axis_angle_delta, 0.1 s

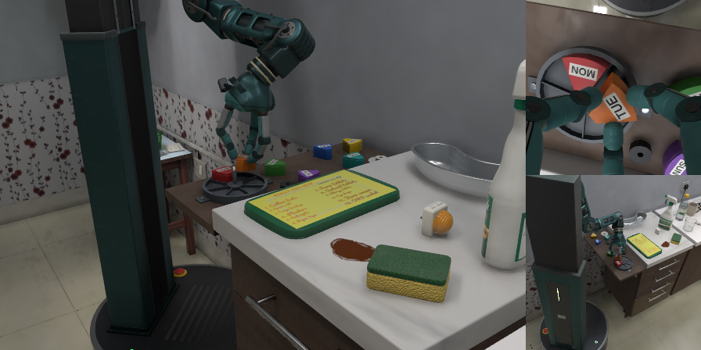R 263 -238 28, -15 -8 -99, 91 37 -17, 27, tips 0 -20 153, 19 11 153, -21 12 152. Base. Camera 510 -1242 391, -19 91 -37, 98 19 -4

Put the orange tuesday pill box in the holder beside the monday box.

position: 0.0 0.0 -1.1; rotation: -0.42 -0.91 -0.03 0.1; gripper: 1.2; thumb: 0.0 0.8 -0.3; index: -1.0 -0.6 -0.4; middle: 0.9 -0.5 -0.4
base: 0.0 0.0 0.0
